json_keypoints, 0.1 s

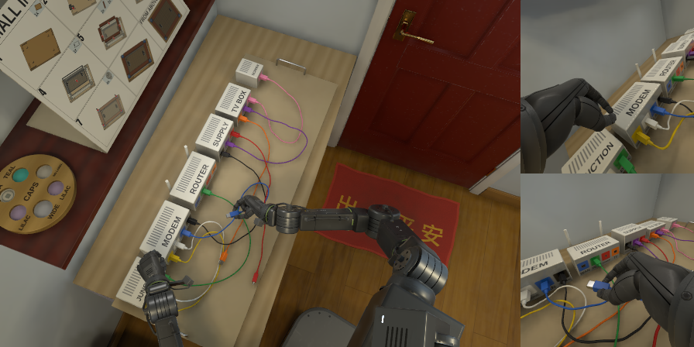R 575 -191 105, 48 51 -71, 73 -68 0, 3, tips 13 29 104, 13 51 105, 6 37 53, -9 36 47, -18 35 43. L 674 58 165, 19 -38 -90, -90 29 -31, 0, tips 13 -33 103, 14 -46 104, 5 -37 62, -9 -34 55, -18 -33 49. Base. Camera 307 168 1397, 20 -36 -91, -85 -53 3
{"right": {"points": [517.1, -252.2, 190.6, 566.4, -182.8, 105.3, 583.0, -198.4, 105.2], "thumb": [12.8, 28.9, 104.4], "index": [13.5, 51.2, 105.2], "middle": [5.9, 37.3, 53.2], "ring": [-8.7, 36.4, 47.1], "little": [-18.4, 35.1, 42.7]}, "left": {"points": [651.1, 103.7, 273.6, 664.9, 61.0, 161.9, 683.0, 55.1, 168.2], "thumb": [13.1, -32.7, 103.0], "index": [13.9, -45.8, 103.7], "middle": [4.9, -36.6, 61.5], "ring": [-8.5, -33.8, 54.7], "little": [-17.9, -33.2, 49.3]}, "base": [0.0, 0.0, 0.000]}

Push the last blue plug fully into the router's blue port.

{"right": {"points": [540.8, -234.9, 182.5, 605.2, -178.4, 97.8, 616.5, -194.9, 97.7], "thumb": [16.1, 55.1, 92.6], "index": [17.9, 26.0, 92.8], "middle": [5.9, 38.3, 52.2], "ring": [-9.0, 35.8, 46.9], "little": [-18.1, 35.1, 42.6]}, "left": {"points": [672.1, 62.5, 262.6, 695.3, 25.6, 150.4, 711.9, 17.4, 158.3], "thumb": [12.8, -32.2, 103.6], "index": [13.8, -47.1, 104.4], "middle": [5.1, -36.5, 61.6], "ring": [-8.2, -34.2, 55.2], "little": [-17.8, -33.0, 49.6]}, "base": [-0.1, 0.1, 0.000]}
